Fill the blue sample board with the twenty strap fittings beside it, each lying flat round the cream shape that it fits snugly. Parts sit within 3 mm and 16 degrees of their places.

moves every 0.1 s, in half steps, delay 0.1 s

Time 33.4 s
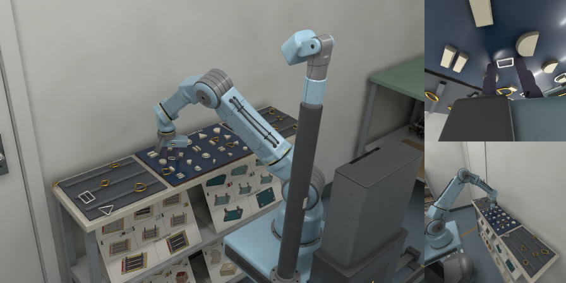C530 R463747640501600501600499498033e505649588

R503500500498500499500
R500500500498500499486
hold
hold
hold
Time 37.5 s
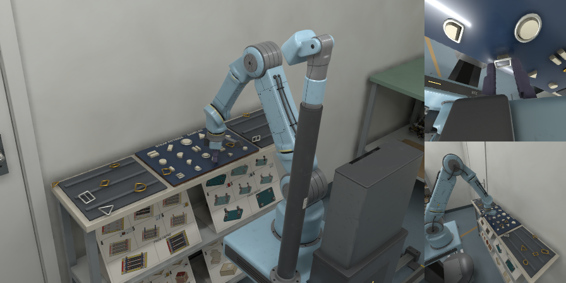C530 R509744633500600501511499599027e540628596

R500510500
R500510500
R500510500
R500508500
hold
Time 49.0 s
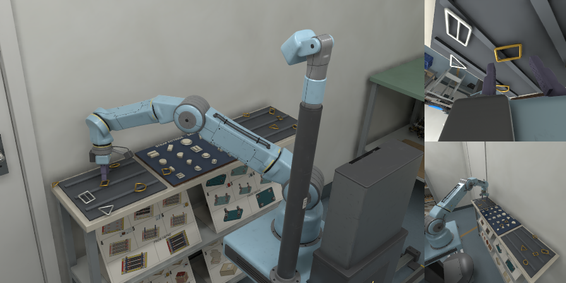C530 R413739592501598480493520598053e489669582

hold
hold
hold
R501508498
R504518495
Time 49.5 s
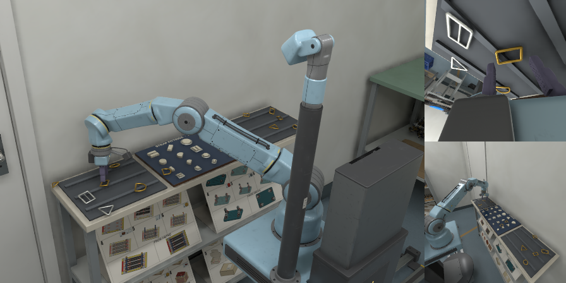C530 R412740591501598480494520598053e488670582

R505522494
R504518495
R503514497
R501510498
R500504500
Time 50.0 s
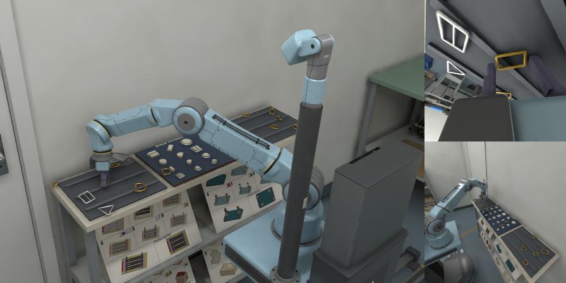C530 R413745590501598480494520598053e488671582

R500502503
R500502503500500500486
hold
hold
hold
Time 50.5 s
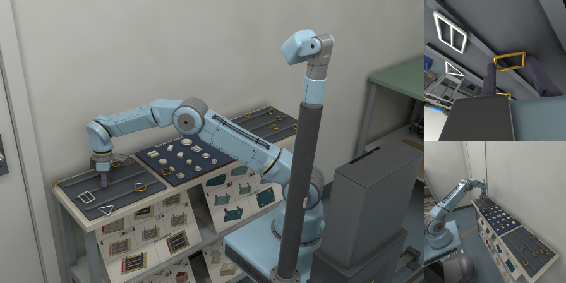C530 R413745590501598480494520598048e488671582

hold
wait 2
R500492500
R500482500
R503470505
R508466512
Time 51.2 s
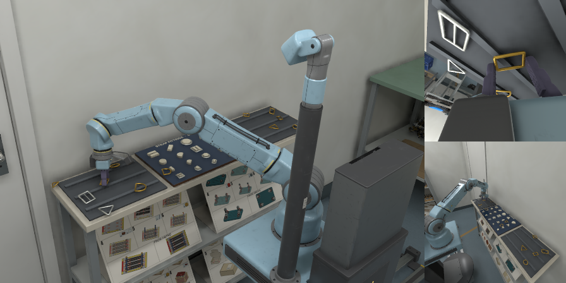C530 R413743591501598480494520598047e488670582

R523468529503502500500
R538476545506504502500
R553486562507506504500
R560496572507506504500
R564502579507506504500
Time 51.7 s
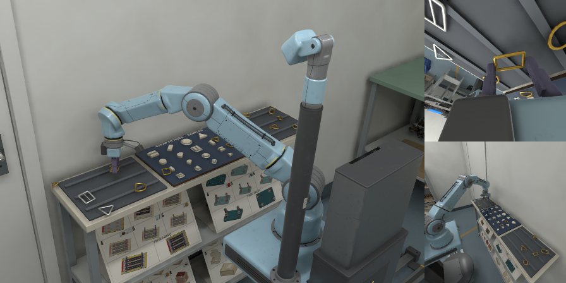C530 R423737602499599484497516599047e495660585

R566500577507506504500
R566500577509506505500
R564502579508508506500
R564502579508508506500
R564500579509506505500
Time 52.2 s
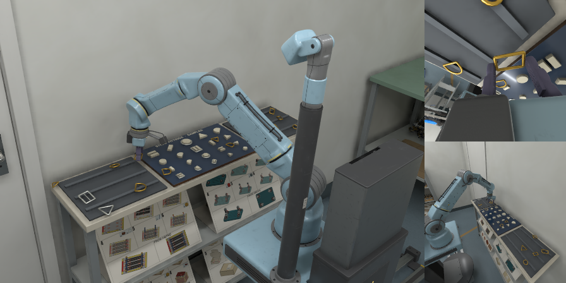C530 R439737621494599491502509600047e507650594

R566500580509506505500
R566502577507506504500
R566508577507506504500
R558514571506506505500e528496526
R547520559506506505500
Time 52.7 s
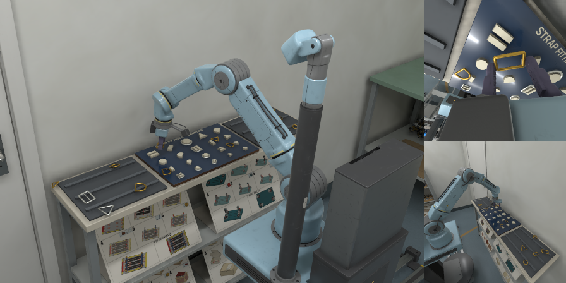C530 R458738645489599499508502600047e518645602

R537524543505504504500
R522520526
R508514512
R502508504
hold
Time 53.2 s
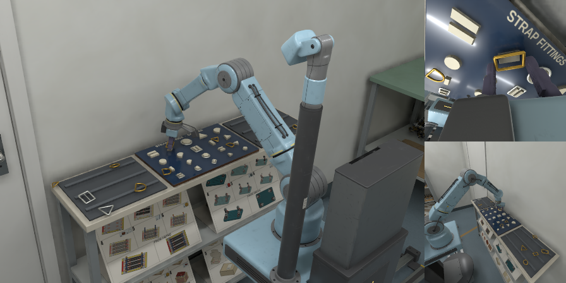C530 R465743653486599502510500600047e521647607

hold
hold
R500504500501500498500
R500508500
R500510500
R502510501
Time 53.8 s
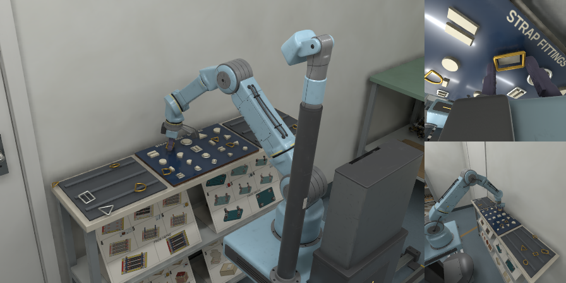C530 R465744653487599502510499600047e521647607

R500510500
R500510500
R500508500
R500506500
hold
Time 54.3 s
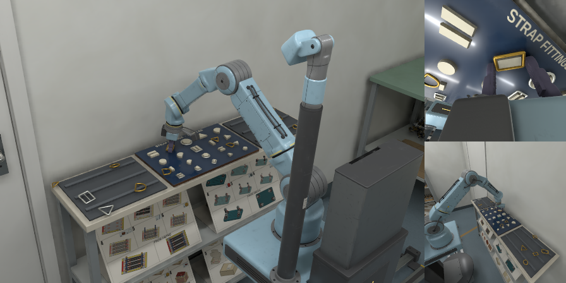C530 R465747654487599502510499600047e520648608

hold
R500500500500500500510
R500500500500500500506
hold
hold
R500498500
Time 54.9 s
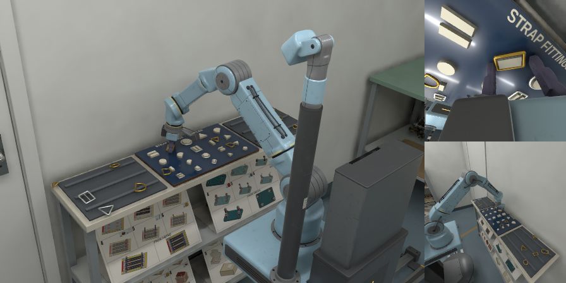C530 R465747653487599502510499600053e520648608

R500492497
R498482496
R494470495500502500500
R486462491498504499492
R467464480498510499500
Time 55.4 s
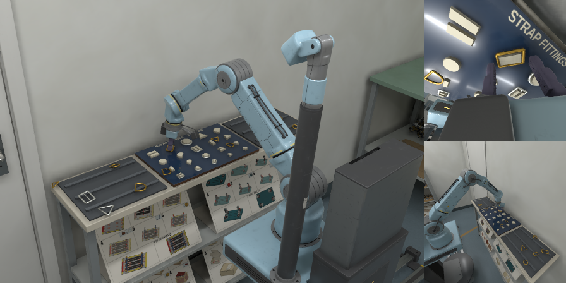C530 R465744653487599502510499599053e521647607

R445472470497516500500
R423486458496522499500
R411496450496528499500
R405500445496530499500
R404500447496530499500
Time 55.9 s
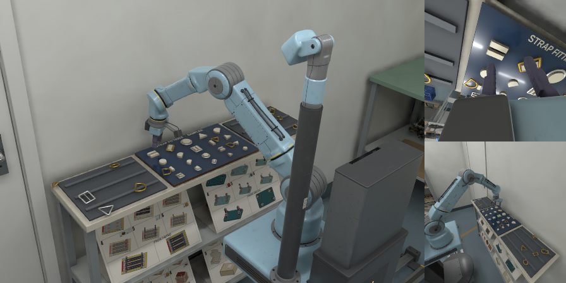C530 R451737645488599502524501597045e512649599

R402500446496530499500
R407502447496528499500
R408504448497528500500
R413512452497528500500
R429516460497522500500
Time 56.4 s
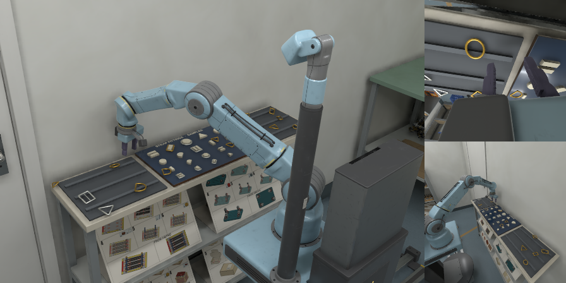C530 R423737629489599501553505585045e496662590

R448516472497516500500
R470514486497510500500
R488512493
hold
R498502499
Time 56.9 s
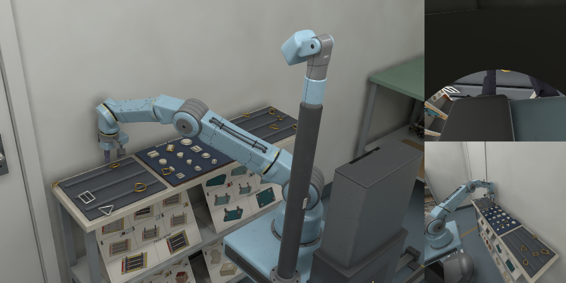C530 R410741622489599501564507577045e488675587

hold
hold
R503508497
R504516495
R505518494
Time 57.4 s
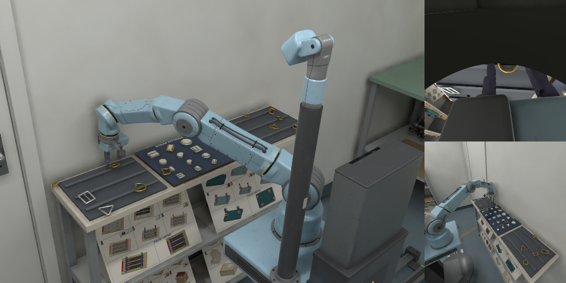C530 R410742622489599500564507577045e488675587

R504516495
R503512497
R503508500
hold
R503502503
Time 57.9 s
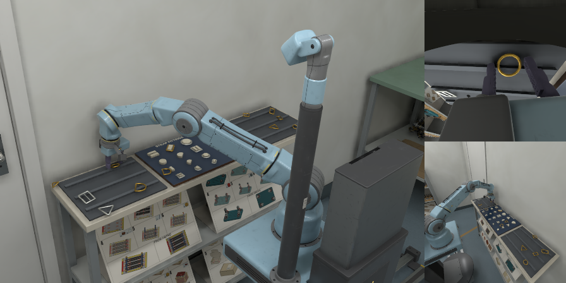C530 R411746621489599500564507577045e488674586

hold
R502500501500500500486
hold
R500500500
hold
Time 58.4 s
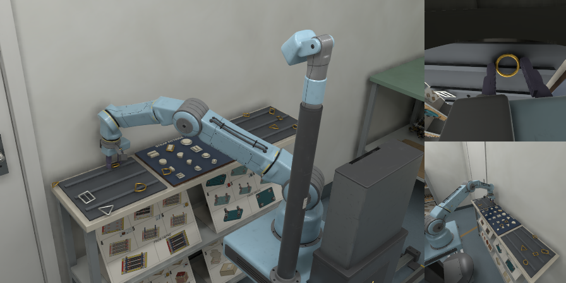C530 R412746621489599500564507577040e488674587

R500496500
R500488500
R503476500500500500490
R507468501503502500500
R522466505506502502500
